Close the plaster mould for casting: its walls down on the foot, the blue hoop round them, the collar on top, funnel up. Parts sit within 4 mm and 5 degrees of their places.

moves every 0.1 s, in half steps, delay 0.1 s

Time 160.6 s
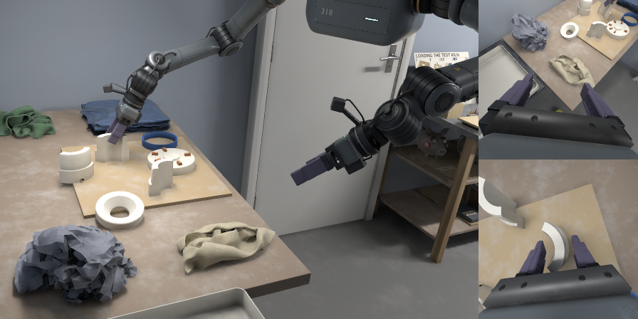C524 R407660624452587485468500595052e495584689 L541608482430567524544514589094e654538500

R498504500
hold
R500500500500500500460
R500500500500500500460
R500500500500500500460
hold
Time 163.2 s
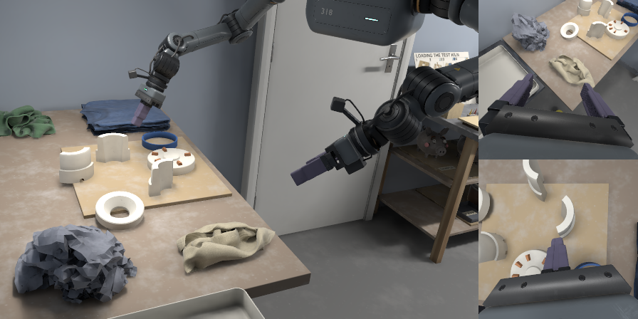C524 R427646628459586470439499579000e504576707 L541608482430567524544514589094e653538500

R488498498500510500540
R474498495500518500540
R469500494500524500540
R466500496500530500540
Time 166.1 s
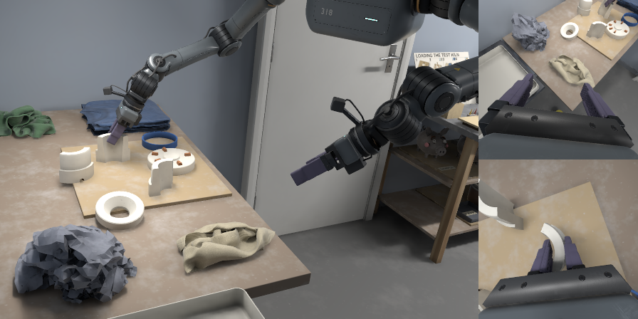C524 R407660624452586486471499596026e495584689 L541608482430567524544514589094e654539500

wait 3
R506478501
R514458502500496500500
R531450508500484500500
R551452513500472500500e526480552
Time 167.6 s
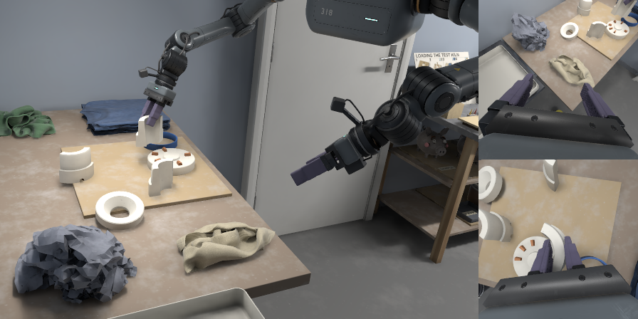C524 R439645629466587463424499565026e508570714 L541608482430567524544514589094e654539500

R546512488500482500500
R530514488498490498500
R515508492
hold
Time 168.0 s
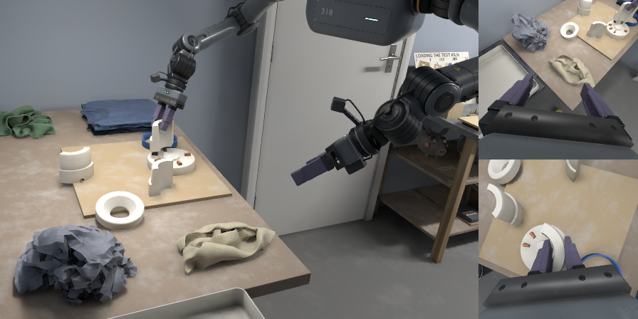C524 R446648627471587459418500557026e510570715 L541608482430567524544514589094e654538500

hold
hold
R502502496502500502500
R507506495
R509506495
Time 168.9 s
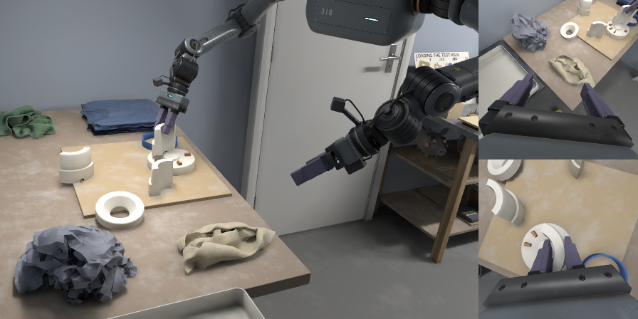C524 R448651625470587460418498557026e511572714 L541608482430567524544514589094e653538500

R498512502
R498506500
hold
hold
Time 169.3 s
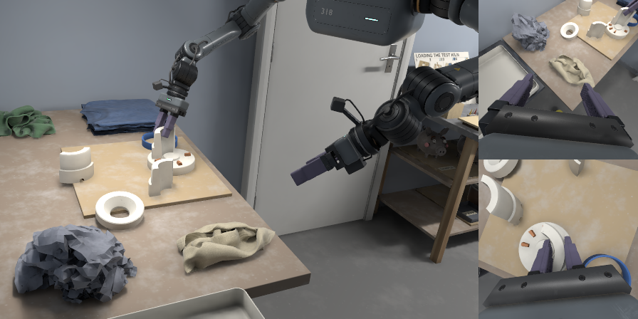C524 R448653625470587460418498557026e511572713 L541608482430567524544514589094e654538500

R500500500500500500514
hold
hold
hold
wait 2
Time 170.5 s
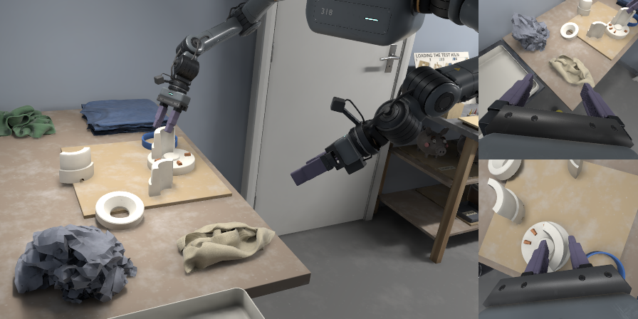C524 R448646628470587460419498558040e511569716 L541608482430567524544514589094e653539500

R458464468498512500500
R436482451498520500500
R425496438498524502500
R422502436498528502500e447538429
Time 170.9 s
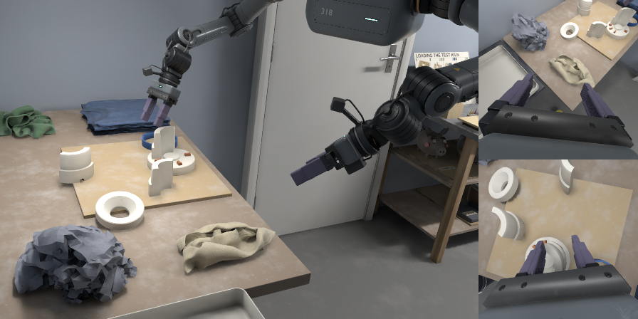C524 R436641618464586463427499568052e501573708 L541608482430567524544514589094e654539500

R422504436498530502500e452542419
R422504436498530502500e456538416
R422504436498530502500e459534412
R422504436498530502500e463528409
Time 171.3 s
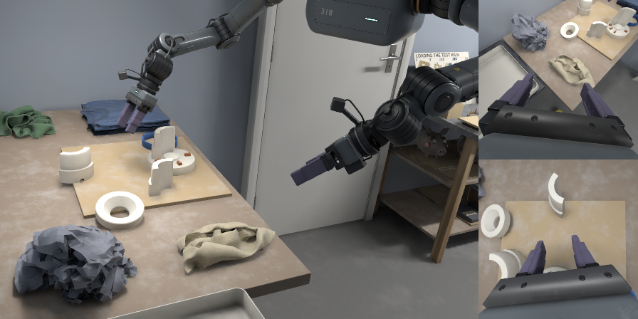C524 R418642604456585471445500583052e491581689 L541608482430567524544514589094e654539500

R422504436498530502500e466520407
R422506436498528502500e466512405
R425512440498524502500e467504409
R432520449498522502500e470498416
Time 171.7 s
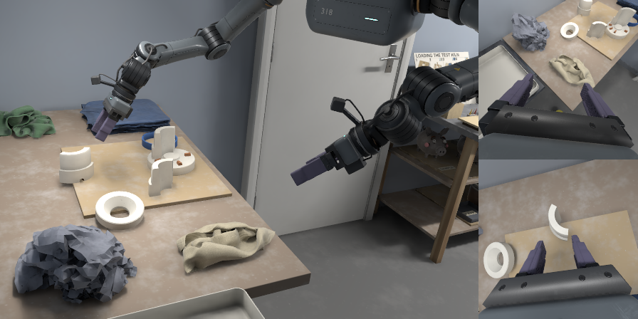C524 R401644590450584480463501593052e483584668 L541608482430567524544514589094e653538500

R450524467500514502500e480494439
R468524482500506502500
R485516494
hold
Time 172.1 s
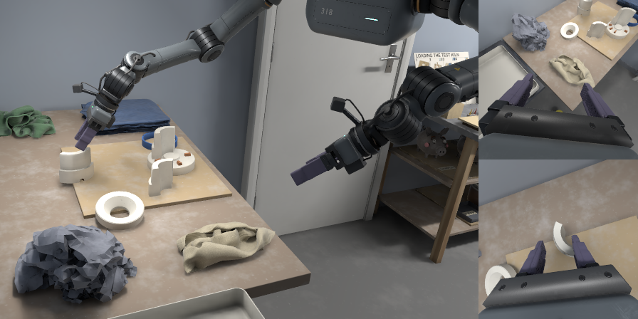C524 R393649585448584483470501595052e480583658 L541608482430567524544514589094e653538500

hold
hold
R490518497500502500500
R478536495
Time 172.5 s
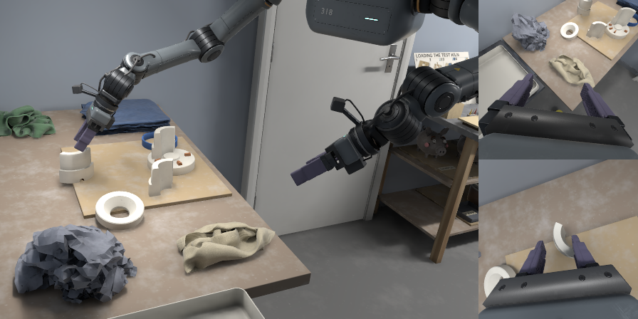C524 R392650585448584483470501596052e479583657 L541608482430567524544514589094e653538500

R475542491
R477540493
R481532493
R484524496
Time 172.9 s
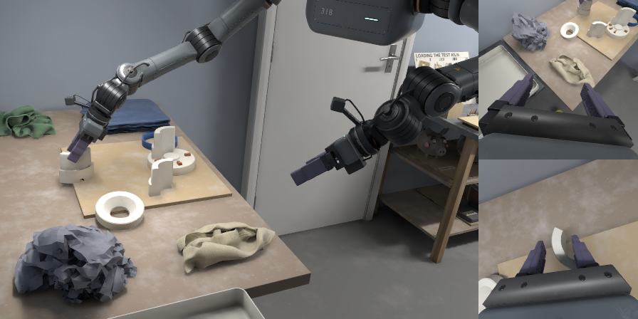C524 R387659583448584483471501596052e477581649 L541608482430567524544514589094e653538500

R492512497
R498504500
hold
R500500500500502500460
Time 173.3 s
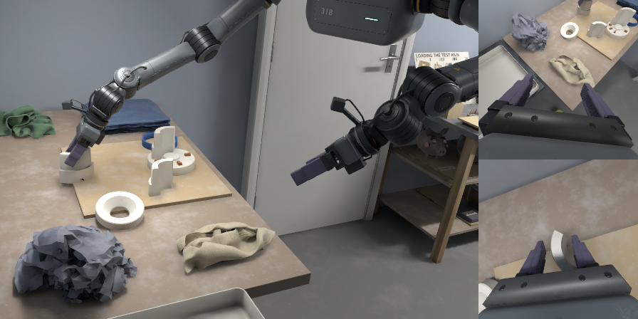C524 R386661583448584483471501596052e477580646 L541608482430567524544514589094e653538500

R500498500500502500460
R500498500500500500460
hold
R500500500500500500460
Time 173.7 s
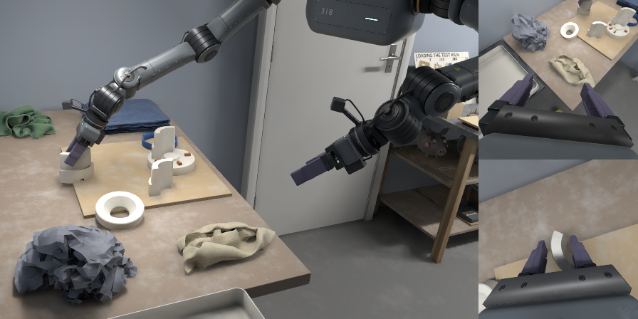C524 R386660583448584483471501596032e477580647 L541608482430567524544514589094e653538500

R500502500500500500468
hold
hold
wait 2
R502476500500498500500
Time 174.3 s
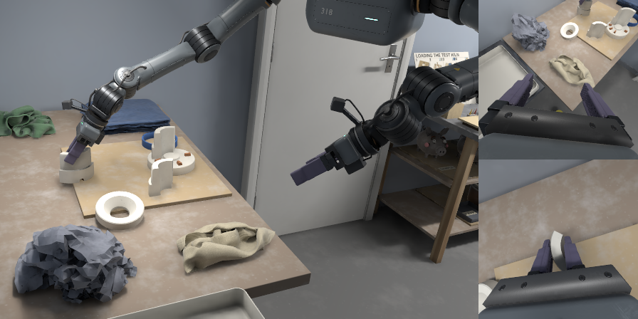C524 R386660583448584483471501596026e477580647 L541608482430567524544514589094e653538500

R504450501500496500500
R509422505500490500500e500500550
R525406509500482500500e504502565
R550414520500476500500
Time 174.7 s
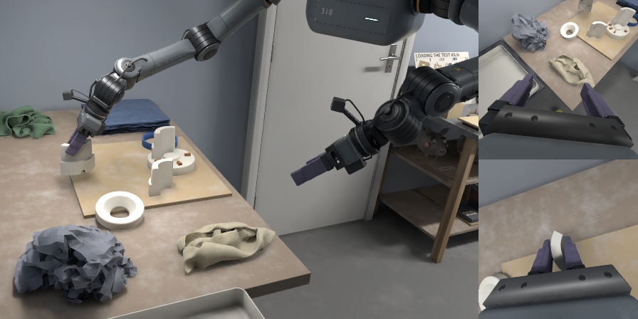C524 R388648583449584480466501594026e477581657 L541608482430567524544514589094e653539500

R569430531500472500500
R586450539500470500500
R593464542500468500500e533498591
R597472543500466500500e537494587
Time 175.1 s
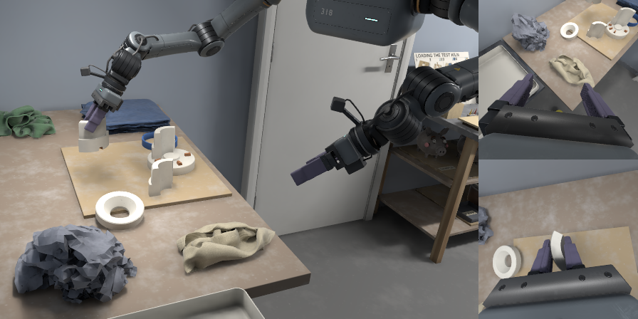C524 R404634590454584470447501585026e482581677 L541608482430567524544514589094e653539500

R597474543500466500500
R597474543500466498500
R599474545500464498500e538478579
R599474545500464500500e547480575
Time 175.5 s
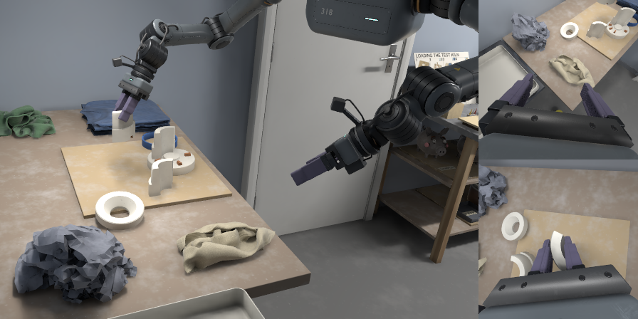C524 R426629600463584460427501568026e490576695 L541608482430567524544514589094e654539500

R601476543500464500500
R599474543500464498500
R599474545500466498500
R599474545500466500500
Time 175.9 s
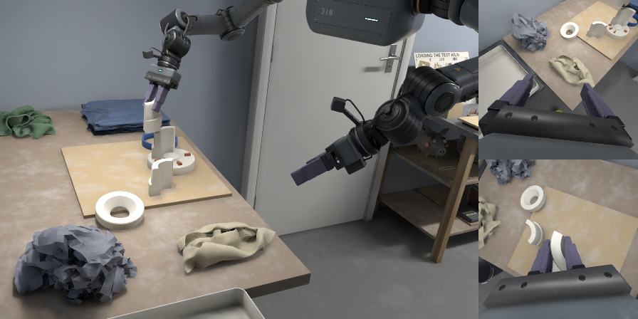C524 R447623609475584451412501547026e502571710 L541608482430567524544514589094e654539500

R599478545500466500500
R593492542500468500500
R582514537498470500500
R556548523498472500500e555506511
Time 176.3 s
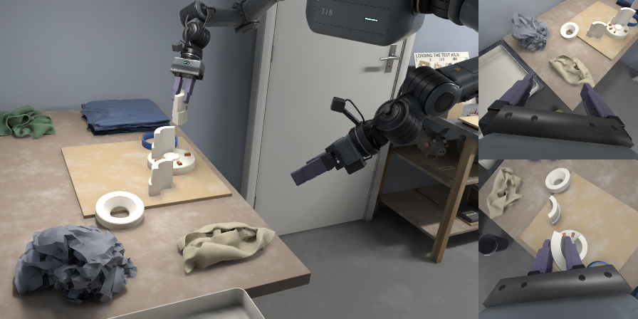C524 R468620619487584447403501524026e517568719 L541608482430567524544514589094e653539500

R525574511500476500500e527518493
R502584500500478500500e498522482
R493580495500480500500e481522477
R489564495502484500500e478518479
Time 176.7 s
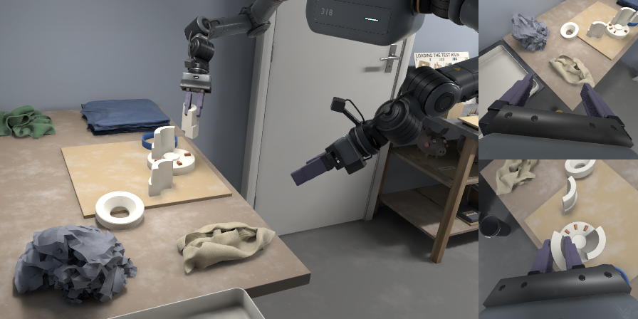C524 R473637621498583445400501506026e519572716 L541608482430567524544514589094e654539500

R490548497502490500500
R492534497500494500500
R496526498500496500500
R498514500
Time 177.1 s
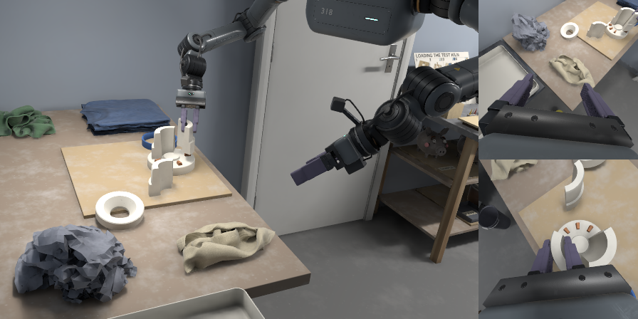C524 R471647620502583445400501498026e516575713 L541608482430567524544514589094e653538500

hold
hold
R492500499
R486502496
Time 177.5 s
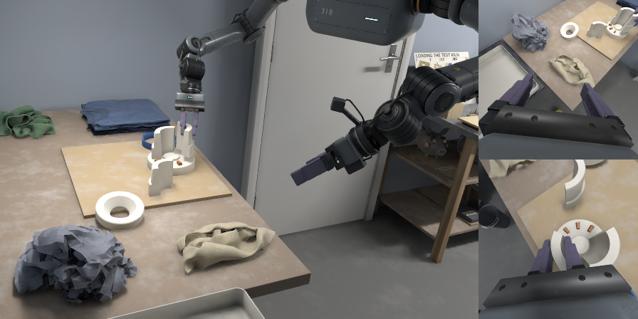C524 R470648620502584445400501498026e515575713 L541608482430567524544514589094e653538500

R488504496502500500500
R494506497
R496510499
R498514500
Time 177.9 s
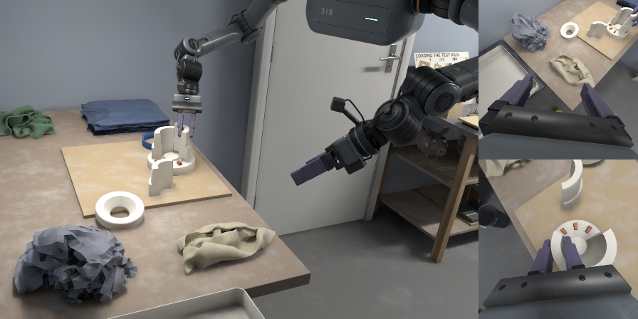C524 R469650619502584446400501498026e514576712 L541608482430567524544514589094e653538500

R500514500
R502512500
hold
R500502502
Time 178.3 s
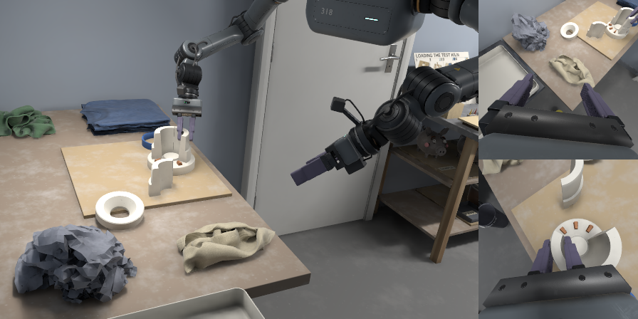C524 R469653619502584446400501498026e514576711 L541608482430567524544514589094e653538500

hold
hold
R500500500500500500515
hold
hold
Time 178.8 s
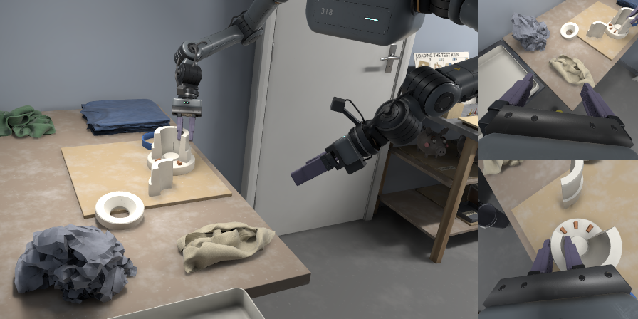C524 R469653619502584446400501498026e514576711 L541608482430567524544514589094e653538500

hold
hold
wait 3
R500484512
R499464524
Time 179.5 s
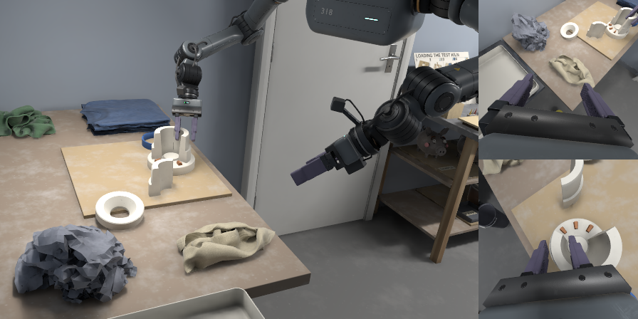C524 R469652619502584446400501498041e514576712 L541608482430567524544514589094e653538500

R498444532
R498434530e507470527
R500442518
R501460506
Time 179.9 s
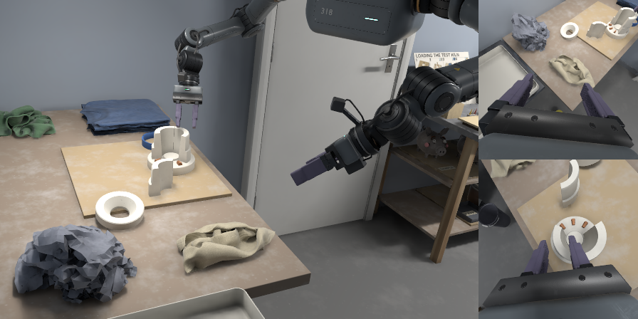C524 R468640625502584446400501498041e515569718 L541608482430567524544514589094e653539500

R500480500
R498494500
hold
hold
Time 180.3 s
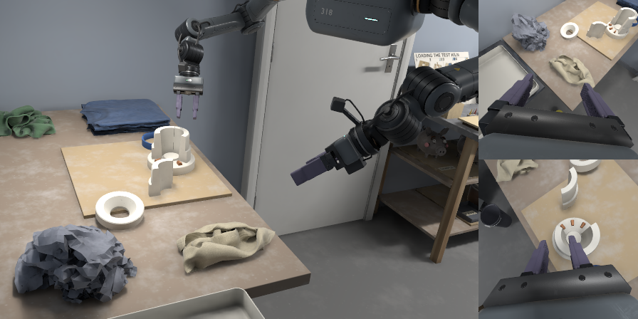C524 R468636626502584446400501498041e515568718 L541608482430567524544514589094e654539500

hold
B503505500
B509514499
B515525499
B520534499
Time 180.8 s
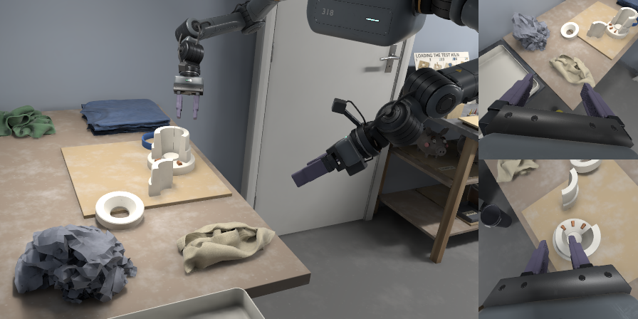C524 R470636622502584446400501498041e518568712 L542608478430567524544514589094e656539494

B525542498
B529548498
B532552498
B533555498
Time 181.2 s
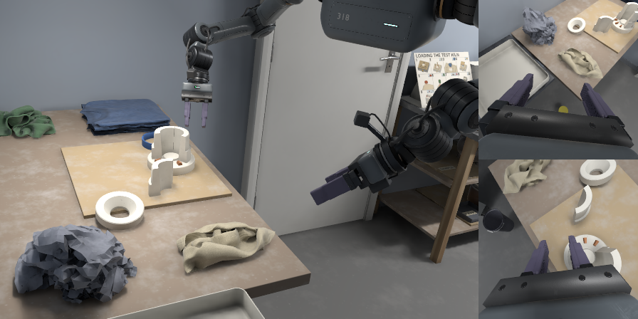C524 R480636602502584446400501499041e528568691 L551608458430567524544514588094e665539472

B533555498
B532553498
B530550498
B527545498
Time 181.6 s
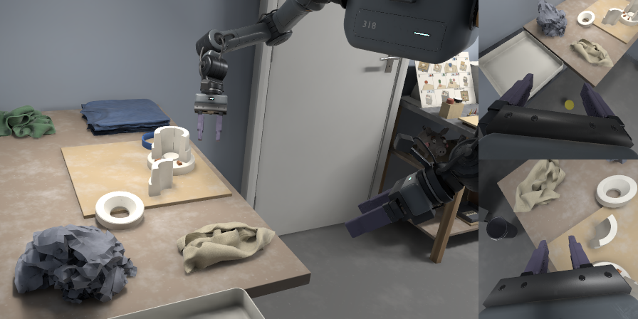C524 R491636577502584446400501499041e540568666 L562608432430567525545514588094e676539447

B523538498
B518529498
B512520499
B505510500
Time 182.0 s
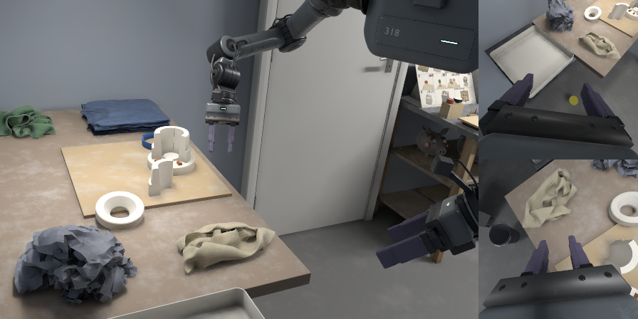C524 R499636561501584445400501500041e547568652 L568608416431567525546514588094e682539432

hold
hold
hold
hold
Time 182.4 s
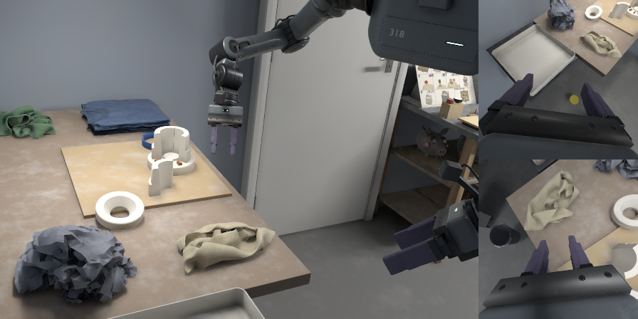C524 R499636560501584446400501500041e547568652 L569608415430567525546514588094e682539431

hold
hold
R490500501500512500511
R480502499500524500500
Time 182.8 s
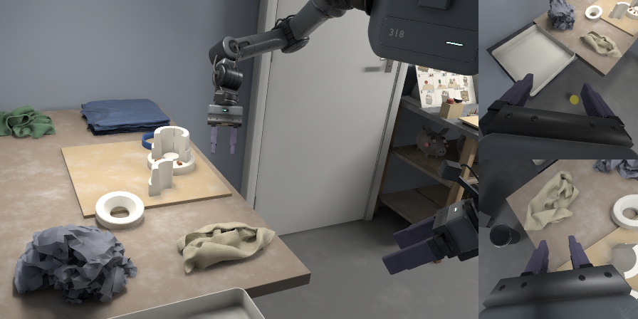C524 R499636560501584446400501501041e548569652 L569608415430567525546514588094e682539431

R476504501502530500500
R472504500502534500500
R472502500500536500500
R474502501500538500500
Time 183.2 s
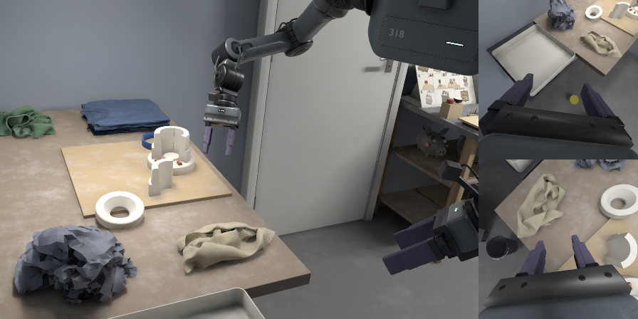C524 R493637560488584448403501525052e553572650 L569608415430567525546514588094e682539431

R473502503502538500500
R475504503502536500500
R475502503502536500500
R475502503502536500500e516524482
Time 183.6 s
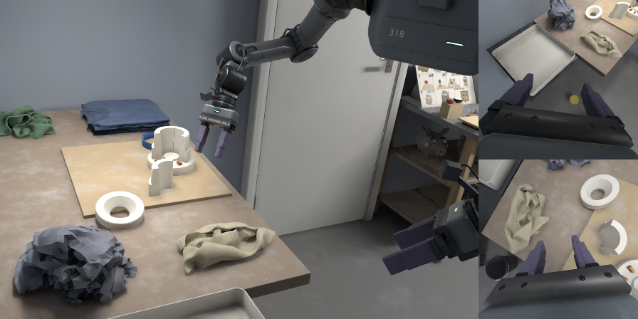C524 R488638561474585454414501551052e556576648 L569608415430567525546514588094e682539431

R478502501500536500500
R478502501500538498500
R479504503500538498500
R477502505502536500500
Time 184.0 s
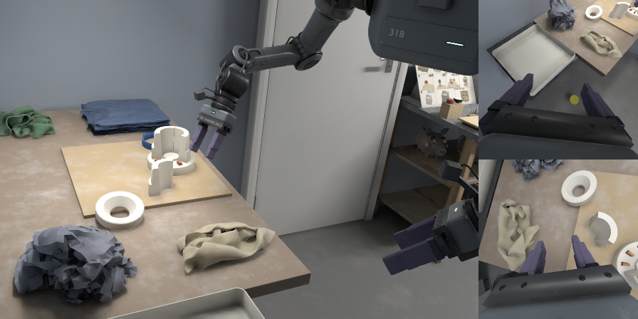C524 R483638561463585463432502573052e559581644 L569608415431567525546514588094e682539431

R481502506502536500500
R479502503500536500500e508526473
R479502503500536498500e508528469
R481502504502538498500e502526468
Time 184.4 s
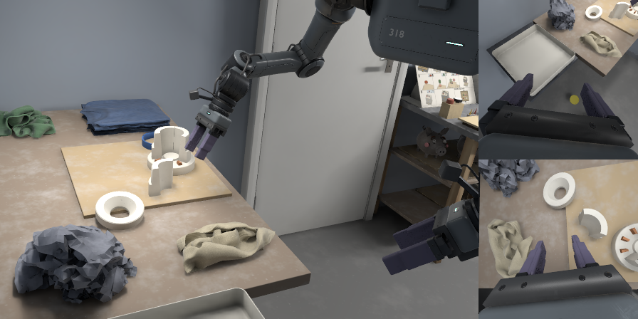C524 R478639562455586475454502589052e561586638 L569608415431567525546514588094e682539431

R481502504502538500500e502522472
R481502504500536500500
R481502506500536498500
R481502506500536498500
